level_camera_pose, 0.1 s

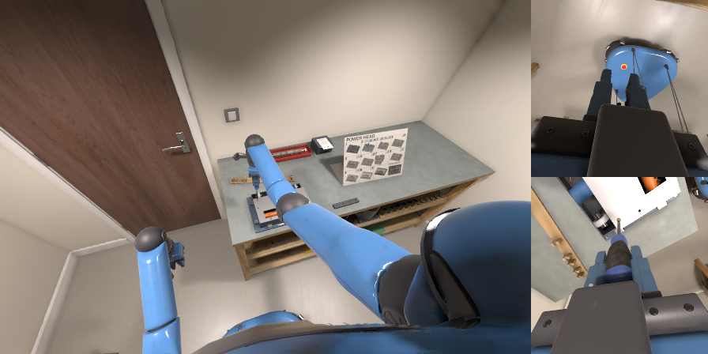R -44 705 589, -1 100 0, -10 0 -99, 30. L -331 762 227, 0 100 0, 96 0 27, 22. Base. Head -16 49. Camera 1766, 0 76 66, 100 0 0
R489676397499600500490500401030 L417690307500600500596500527022 B500500500 E500500

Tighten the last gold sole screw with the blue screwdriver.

R489676397500600499538500407000
